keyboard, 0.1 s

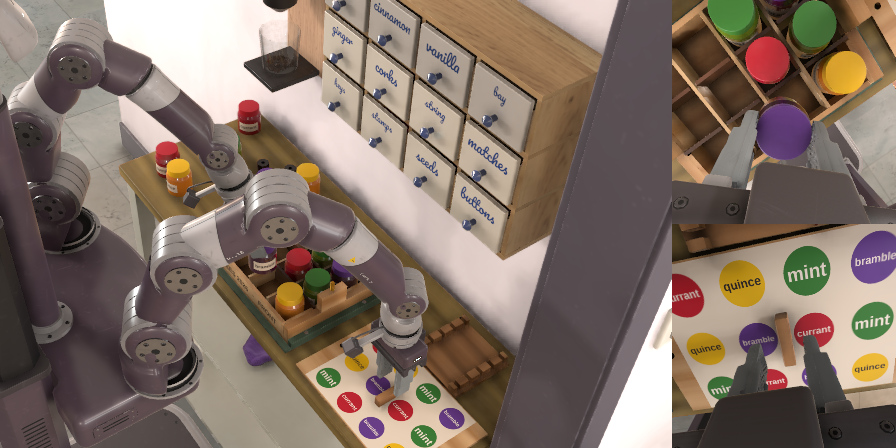R 153 1298 960, 0 100 1, 59 1 -81, 36. L -88 1226 1212, 31 95 -5, -17 1 -98, 47. Base. Camera 1357, 3 70 72, 100 -4 0

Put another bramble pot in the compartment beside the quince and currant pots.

L> d5 f1 s4 x10
